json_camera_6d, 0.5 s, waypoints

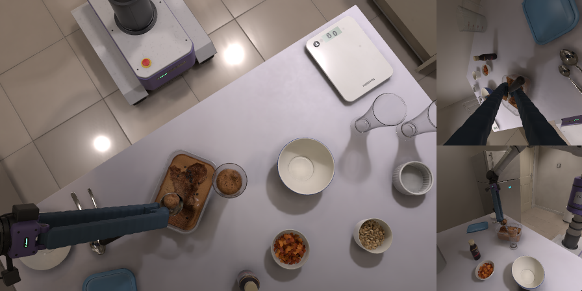R -149 163 831, 71 3 71, -69 -21 70, 8. Camera 985, 0 -18 -98
{"arm": {"position": [-0.149, 0.163, 0.831], "rotation": [-0.163, 0.978, 0.128, -0.687, -0.205, 0.697], "gripper": 0.008}}

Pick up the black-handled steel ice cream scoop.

{"arm": {"position": [-0.135, 0.131, 0.848], "rotation": [-0.523, 0.707, 0.475, -0.373, -0.692, 0.618], "gripper": 0.000}}
